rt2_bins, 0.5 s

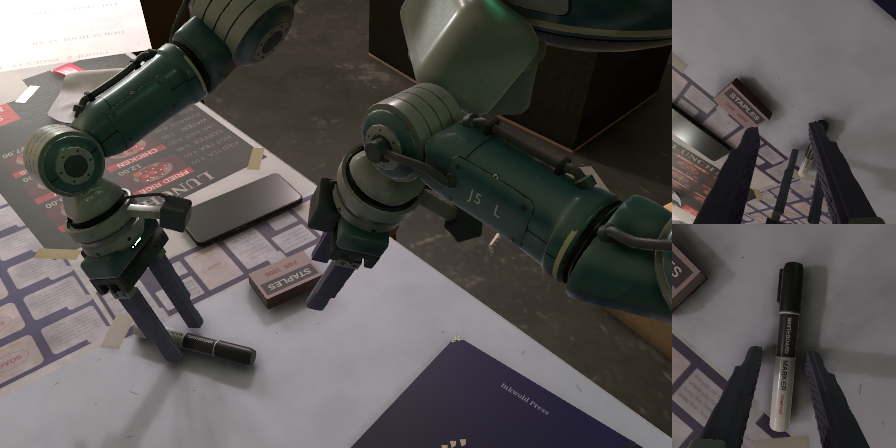R 364 -175 17, -18 30 -94, 86 52 0, 38. L 253 -69 111, 6 -41 -91, 69 68 -26, 42. Camera 550 306 594, -49 -58 -66, -76 65 -1

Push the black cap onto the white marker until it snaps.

0 132 122 170 128 128 128 135 128 128 128 128 128 128 120
